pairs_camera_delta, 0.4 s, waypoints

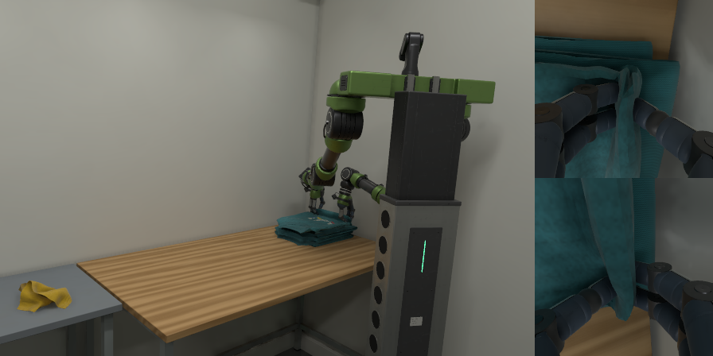R 413 213 2301, 21 87 45, 72 -45 54, 3, tips 0 -12 144, 12 8 146, -12 8 147. L 273 184 2444, 4 94 34, 74 -26 62, 4, tips 0 11 143, 12 -10 146, -12 -10 145. Base. Camera 1449, 5 -99 -16

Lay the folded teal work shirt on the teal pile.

R: position x=+6 y=+1 z=+7 rotation rx=+0.8 ry=+0.3 rz=-1.3 grip=-3 thumb thumb_x=+0 thumb_y=+29 thumb_z=-17 index index_x=+0 index_y=-24 index_z=-13 middle middle_x=+0 middle_y=-26 middle_z=-14 | L: position x=+7 y=+1 z=+7 rotation rx=+0.3 ry=+0.1 rz=-0.3 grip=-3 thumb thumb_x=+0 thumb_y=-26 thumb_z=-15 index index_x=+0 index_y=+24 index_z=-12 middle middle_x=+0 middle_y=+23 middle_z=-12 | base forward=+0 left=+0 turn_left=+0.0
